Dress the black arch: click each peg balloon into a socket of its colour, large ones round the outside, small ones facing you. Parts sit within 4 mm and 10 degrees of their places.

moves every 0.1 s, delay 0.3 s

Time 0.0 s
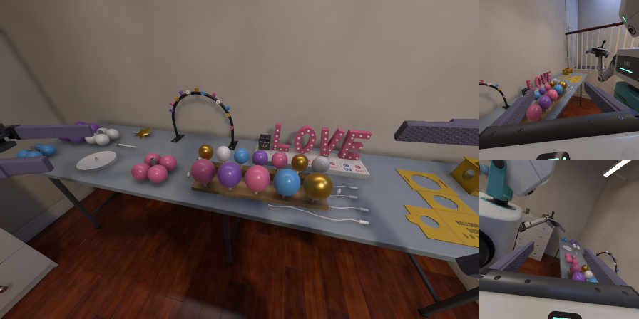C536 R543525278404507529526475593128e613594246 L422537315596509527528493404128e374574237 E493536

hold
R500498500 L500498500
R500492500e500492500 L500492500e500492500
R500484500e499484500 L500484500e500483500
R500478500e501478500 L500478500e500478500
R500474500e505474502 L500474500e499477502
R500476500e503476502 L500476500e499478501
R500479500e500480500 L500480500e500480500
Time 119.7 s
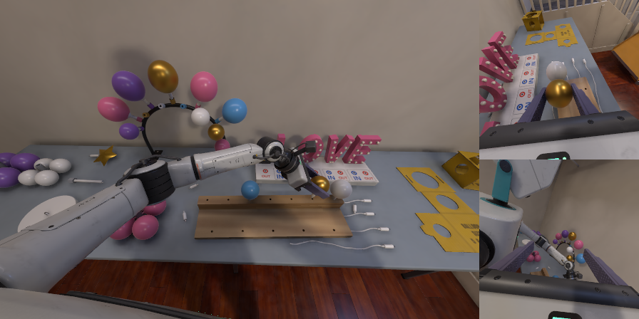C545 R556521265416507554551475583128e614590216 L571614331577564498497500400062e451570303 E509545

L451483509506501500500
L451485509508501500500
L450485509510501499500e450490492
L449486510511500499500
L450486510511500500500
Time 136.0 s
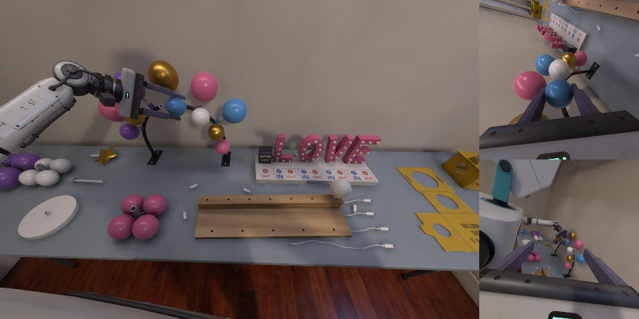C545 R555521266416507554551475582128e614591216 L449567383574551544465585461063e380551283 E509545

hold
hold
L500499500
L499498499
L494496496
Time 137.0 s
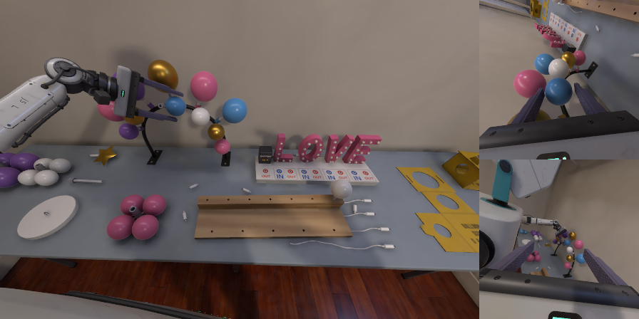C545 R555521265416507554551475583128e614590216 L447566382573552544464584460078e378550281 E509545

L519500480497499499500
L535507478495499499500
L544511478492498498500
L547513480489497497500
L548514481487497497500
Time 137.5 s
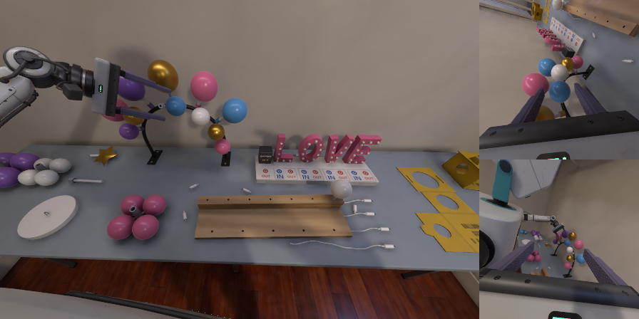C545 R555521265416507554551475583128e614590216 L443560371573552544465584458078e373546273 E509545

L549515482485496497500
L549516483484496496500e515505520
L549516484484496496500e517505521
L549516484484495496500e519505522
L549516484484495496500
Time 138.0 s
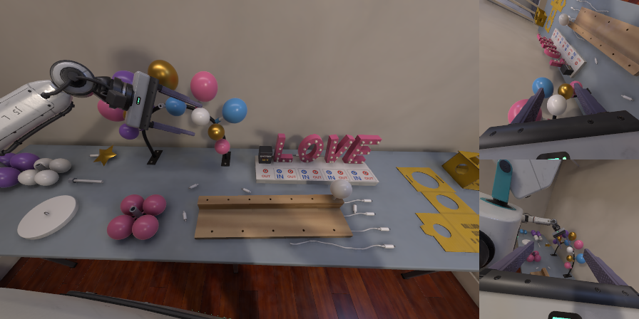C545 R555521265416507554551475583128e614590216 L469568360573558536472574439078e376548278 E509545

L549516484485496497500
L548516485485496497500
L548516485484495496500
L549516485484495496500
L549517486484495497500
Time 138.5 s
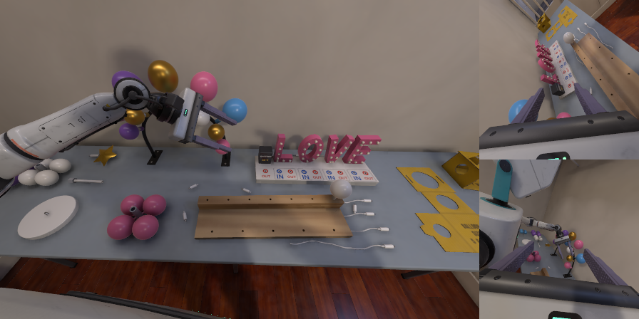C545 R555521265416507554551475583128e614591216 L497577351575562524482554418078e388552290 E509545

L549517486485495496500
L549516486485496496500
L548517486484496497500
L548517487485495497500
L549518488486495496500
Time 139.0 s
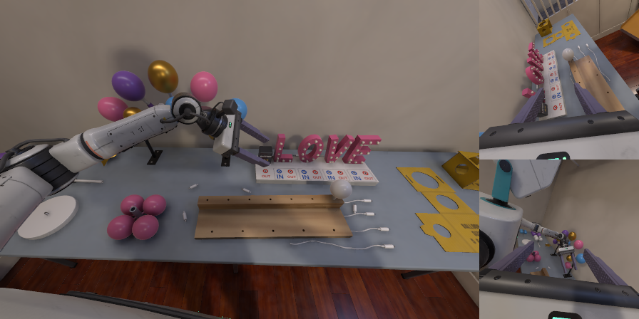C545 R555521265416507554551475583128e614591216 L524586343577562512493527404078e406558301 E509545

L549518488487496496500
L548518489489497497500
L546519491492497498500
L542520492495498499500
L532516495498499499500
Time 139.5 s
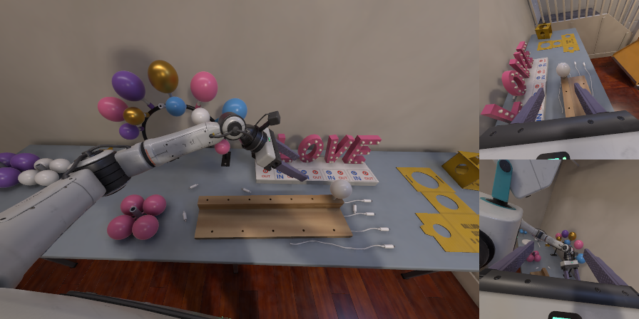C545 R555521265416507554551475582128e614591216 L552596336581559500502498400078e429565306 E509545

L520511498
L508505500500499500500
L502501501
L500500501
hold
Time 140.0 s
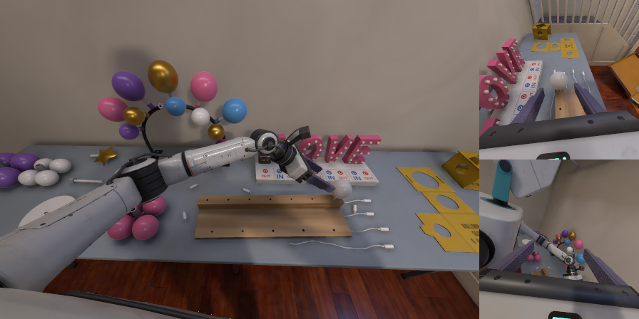C545 R555521265416507554551475583128e614591216 L572605332582557497504489401078e447570304 E509545

hold
Le498493504
Le497487506
Le498487506
L505504500
L513509500
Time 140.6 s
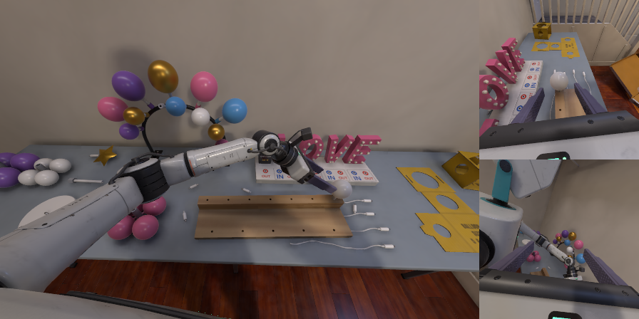C545 R555521265416507554551475583128e614590216 L572605332582557498505489401078e448568305 E509545

L524517498
L532523499
L534523499
L530521499
L523516500
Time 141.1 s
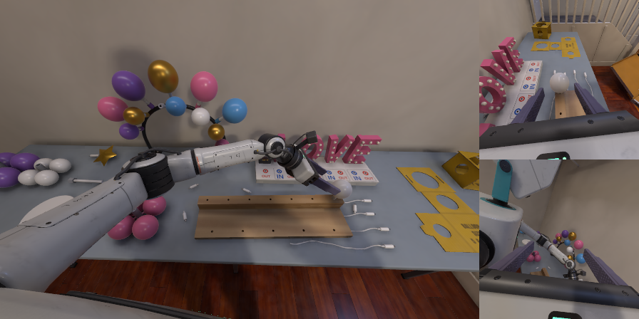C545 R555521265416507554551475583128e614590216 L578610332582557497505488401078e454567304 E509545

L517512500
L510506500
hold
hold
L499500501500500500480
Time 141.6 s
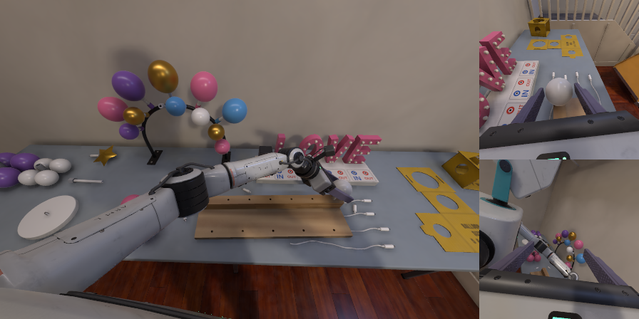C545 R555521265416507554551475583128e614590216 L592619331582557497505488401078e473569296 E509545

hold
hold
hold
hold
hold
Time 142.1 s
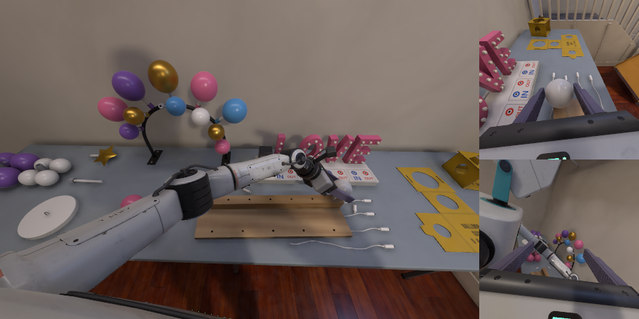C545 R556521265416507554551475583128e614590216 L593620331582557497505488401065e474569295 E509545

L500492500500500500494
L499484500
L493480501
L484480501
L470479503502501500500
L458478503503502500500
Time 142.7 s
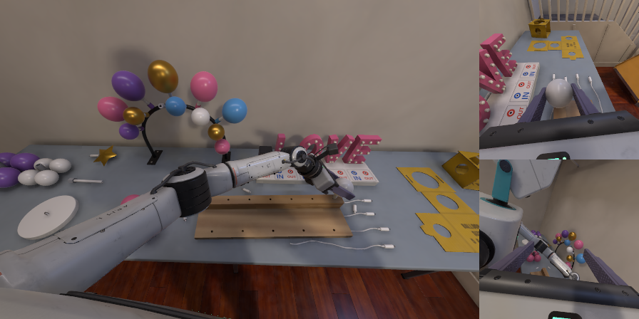C545 R556521265416507554551475583128e614590216 L593617331582557498505489401062e473568297 E509545

L452478503505502501500
L451479504506502501500
L451480505508503501500
L450481505510504502500
L450481505511504502500
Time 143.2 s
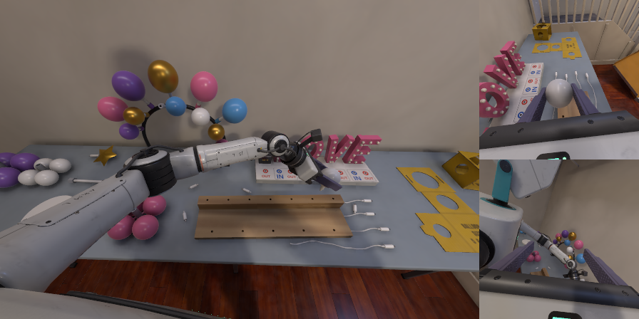C545 R556521265416507554551475583128e614591216 L575605333581558500504494400062e450564306 E509545

L450481506511504502500
L450481506512504502500e453485493
L449481506512504502500e453485489
L449482506512504502500e455488485
L449482507511504502500e457489482
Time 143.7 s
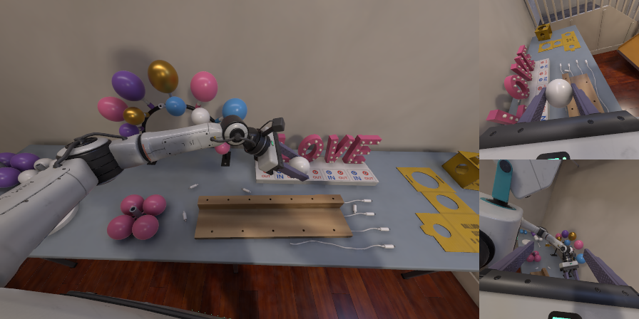C545 R556521265416507554551475583128e614591216 L550596335580560506499511401062e422557307 E509545

L450482507511504502500
L450482507512504502500
L449482507512504502500
L449483507512504502500
L450483508511504502500
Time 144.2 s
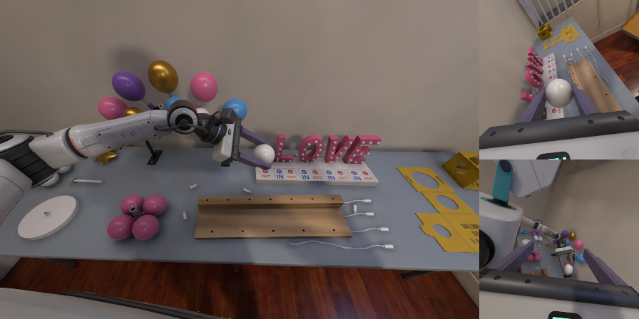C545 R556521265416507554551475583128e613591216 L519584339579560515491535407062e398551298 E509545

L450483508511504502500
L450483508512503502500
L450484508512503502500
L450484509511504502500
L450484510511504502500
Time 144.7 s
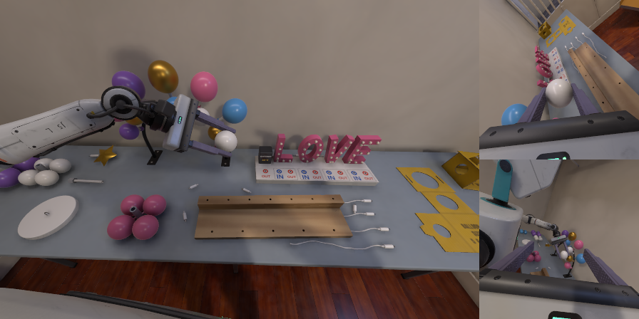C545 R556521265416507554551475583128e613591216 L491574343578558523484555418062e379546282 E509545

L450484510512503501500
L450485510512503502500
L450485512511503502500
L450486513509503502500
L450488515507502501500
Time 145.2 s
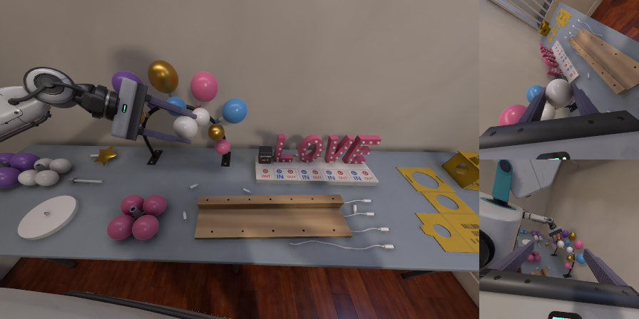C545 R556521265416507554551475583128e613591216 L463565348578554531477571434062e368541266 E509545

L453490518506501501500
L461495521504501501500
L472499523e506503518
L485504521e507502518
L496506517
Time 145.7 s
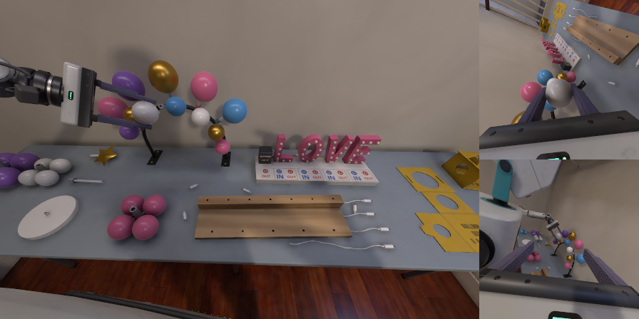C545 R556521265416507554551475583128e614591216 L435558356578550537473581447062e366539259 E509545

L500505510
hold
hold
hold
L500503505
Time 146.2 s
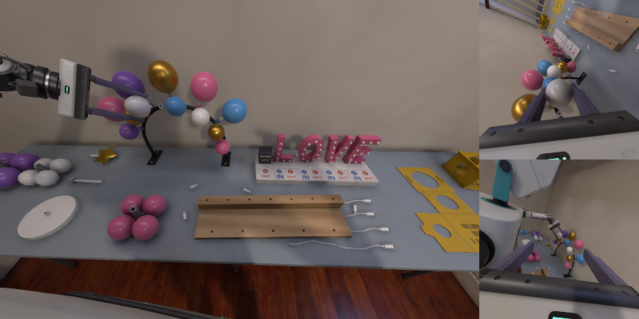C545 R555521265416507554551475583128e614591216 L427559366578550537472581449062e369541267 E509545

L500507515
L500509520
L501509518
L501507515
L500505512
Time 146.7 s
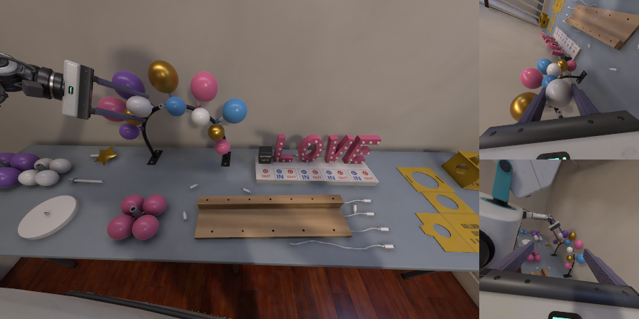C545 R556521265416507554551475583128e614591216 L427560369578550537472581449062e371542270 E509545

L500504508
L500503505
L500502505
L500503507
L500505510
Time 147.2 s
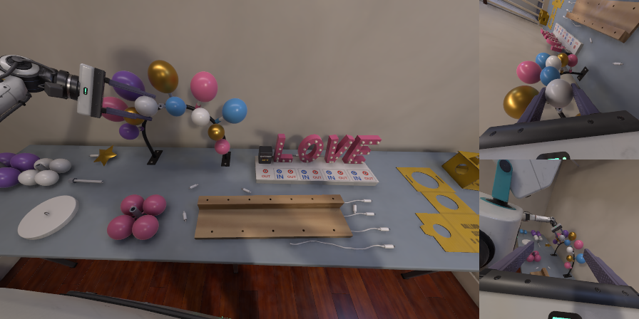C545 R556521265416507554551475583128e614591216 L427564376578550537472581449063e375544277 E509545

L500507512
L500507512
L500506508
L500505505
L499506506
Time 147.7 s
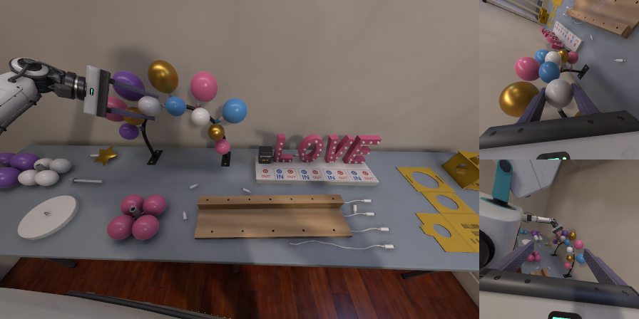C545 R556521265416507554551475583128e614591216 L427566380578550537472581449063e378545282 E509545

L499507508
L499508510
hold
L499508510
hold
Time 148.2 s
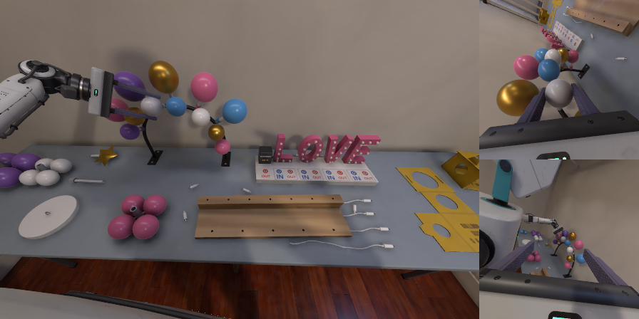C545 R555521266416507554551475582128e613591217 L427567383579550536472581449063e381545286 E509545

hold
L499506507
L499504504
L500503503
L500502502500499501515
L500501502
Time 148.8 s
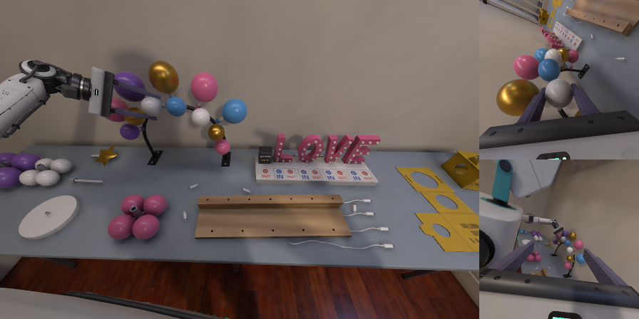C545 R555521266416507554551475582128e613591217 L427567383579550536472581449063e381545286 E509545

hold
hold
hold
hold
L499499499
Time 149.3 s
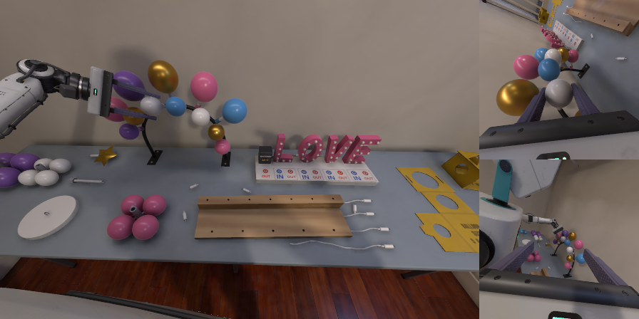C545 R556521265416507554551475583128e614591216 L427567383579550536472581449067e380545284 E509545

L495497497
L489493495
L479486490
L471481485
L469478480
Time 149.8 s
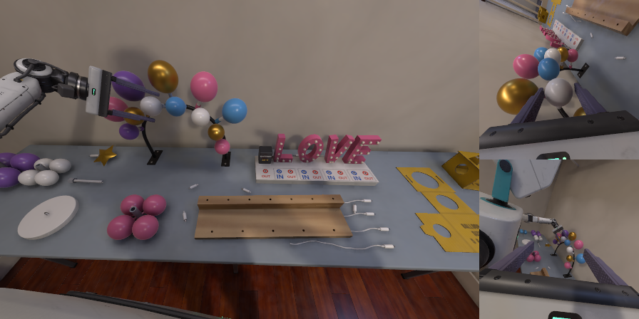C545 R556521265416507554551475583128e614591216 L426567382578550537472581449078e380545284 E509545

L470477475
L472478471
L474478470
L476478471
L477480473
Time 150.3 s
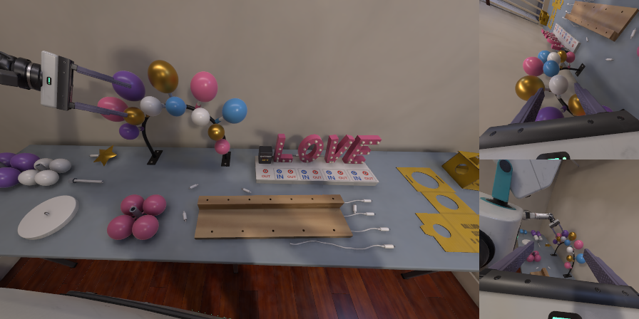C545 R555521265416507554551475583128e614591216 L410556372578550537472581449078e374541277 E509545

L483485480
L490491488
L495496496
L498499499
hold
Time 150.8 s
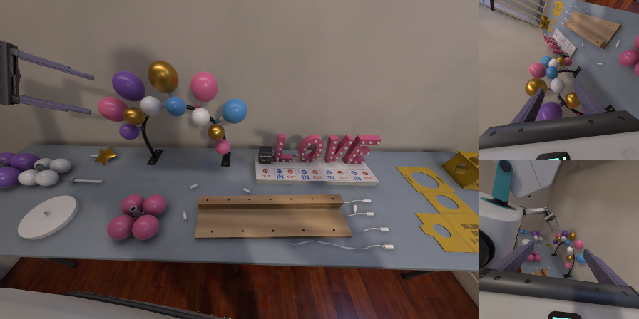C545 R556521265416507554551475583128e614591216 L398545358578550537472581449078e368537266 E509545

hold
hold
hold
hold
hold
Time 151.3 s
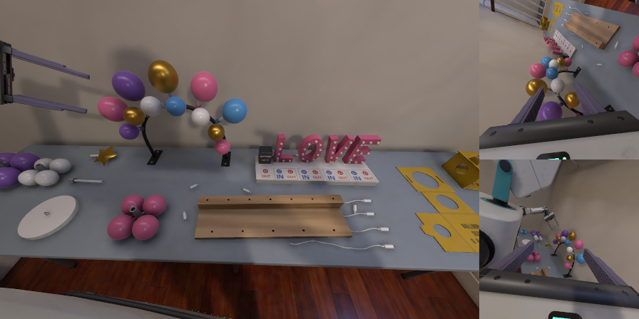C545 R556521265416507554551475583128e614591216 L398545357578550537472581449078e368537266 E509545

hold
hold
hold
hold
hold
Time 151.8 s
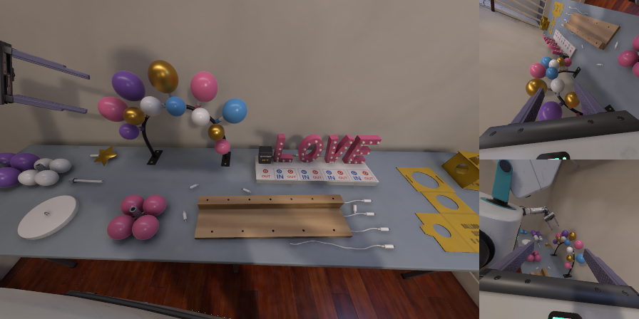C545 R556521265416507554551475583128e614591216 L398545357578550537472581449078e368537266 E509545

done
